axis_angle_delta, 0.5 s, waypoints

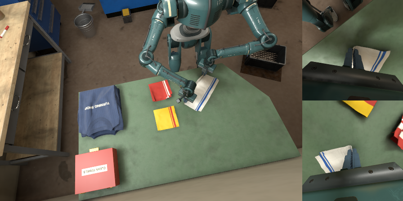R 493 -171 823, 1 0 -100, -71 -70 -1, 2. L 307 18 823, 0 0 -100, 72 70 1, 5. Base. Camera 875 -401 1843, -39 -1 -92, 17 98 -8

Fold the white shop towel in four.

right position: 0.5 0.7 7.0; rotation: -0.09 0.61 -0.78 0.1; gripper: 0.0
left position: 0.2 0.8 7.1; rotation: -0.09 0.95 0.30 0.1; gripper: 0.7
base: 0.0 0.0 0.0
